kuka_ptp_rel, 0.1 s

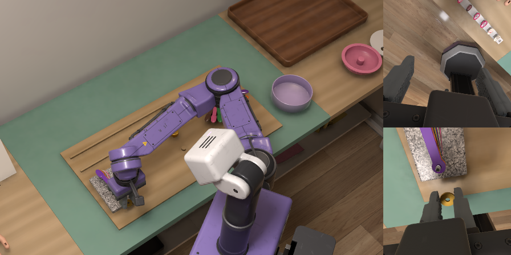R joints 87 61 81 126 53 98 -112, 400 -193 68, 0 1 -100, -53 -85 -1, 22. L joints 152 34 33 88 -11 -101 57, 520 266 326, 0 0 -100, 0 -100 0, 94. Torso joints 723. Base. Camera -48 624 1655, 19 -57 -80, -93 -37 4

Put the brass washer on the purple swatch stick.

R: PTP_REL {A1 0.56, A2 -0.16, A3 -0.35, A4 -2.09, A5 0.63, A6 -0.30, A7 -3.40}
R: GRIP(0.0)
